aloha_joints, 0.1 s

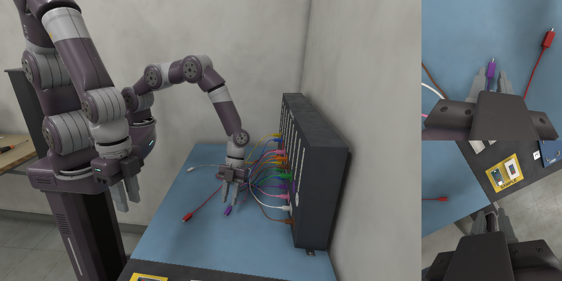R joints 28 -3 9 144 1 28 -12, 255 -292 230, 5 -2 -100, -30 -95 0, 26. L joints -17 55 12 86 41 34 -125, 461 -21 46, -11 -35 -93, -96 29 0, 26. Torso joints 733. Base. Camera 526 -681 562, -17 90 -40, 98 17 -3
[-0.300, 0.955, 0.202, 1.509, 0.711, 0.595, -2.187, 0.27, 0.495, -0.056, 0.150, 2.515, 0.018, 0.481, -0.207, 0.27, 0.733, 0.000, 0.000, 0.000]

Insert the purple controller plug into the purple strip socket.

[-0.302, 0.986, 0.217, 1.486, 0.734, 0.578, -2.213, 0.27, 0.495, -0.056, 0.151, 2.514, 0.018, 0.481, -0.207, 0.27, 0.733, 0.000, 0.000, 0.000]
